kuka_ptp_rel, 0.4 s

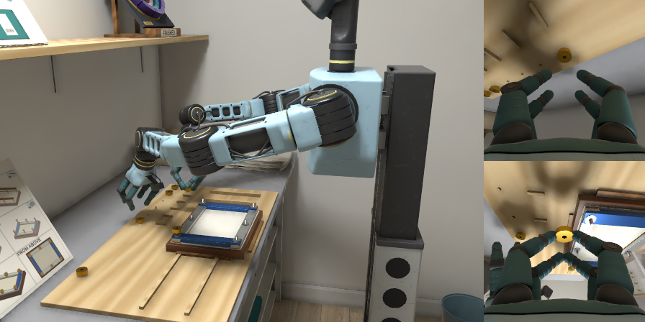R joints 64 42 -71 93 -92 75 40, 497 -107 930, -2 40 -92, -100 -9 -2, 20, tips 18 -18 131, 19 18 131, -19 6 127, -19 -7 127. L joints 72 4 -82 54 -116 63 111, 629 -27 901, 34 -20 -92, 51 86 0, 34, tips 18 25 131, 19 -25 131, -19 -26 131, -19 25 131. Torso joints 735. Base. Camera 56 1143 1403, 20 -94 -29, -98 -21 0

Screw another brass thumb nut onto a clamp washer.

R: PTP_REL {A1 -2.04, A2 1.94, A3 -1.12, A4 5.68, A5 -0.95, A6 -0.32, A7 -1.78}
R: GRIP(5.3)
L: PTP_REL {A1 -1.41, A2 -1.51, A3 -0.43, A4 -3.22, A5 -0.30, A6 -2.09, A7 -1.21}
L: GRIP(34.1)
